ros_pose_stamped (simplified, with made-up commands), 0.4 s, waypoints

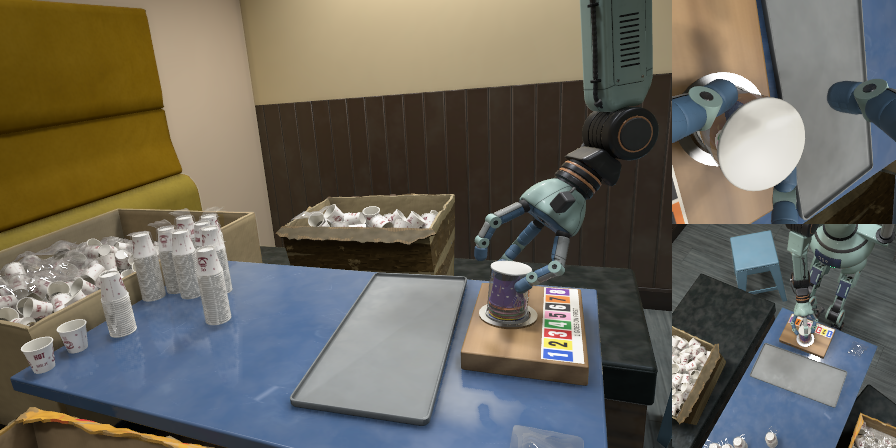R 445 103 111, 55 42 -72, 81 -48 34, 65, tips 0 -41 147, 33 20 146, -36 21 147. Camera 284 823 419, 50 -81 -29, -86 -49 -10
pose: {position: {x: 0.4452, y: 0.1026, z: 0.1105}, orientation: {x: -0.774, y: -0.510, z: -0.374, w: 0.025}}
gripper: {position: 0.0649}
thumb: {thumb_x: 0.0000, thumb_y: -0.0410, thumb_z: 0.1467}
index: {index_x: 0.0335, index_y: 0.0197, index_z: 0.1462}
middle: {middle_x: -0.0358, middle_y: 0.0212, middle_z: 0.1470}

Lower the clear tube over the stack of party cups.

pose: {position: {x: 0.4495, y: 0.1068, z: 0.1061}, orientation: {x: -0.784, y: -0.521, z: -0.338, w: 0.015}}
gripper: {position: 0.0623}
thumb: {thumb_x: 0.0000, thumb_y: -0.0398, thumb_z: 0.1466}
index: {index_x: 0.0330, index_y: 0.0193, index_z: 0.1462}
middle: {middle_x: -0.0344, middle_y: 0.0194, middle_z: 0.1468}
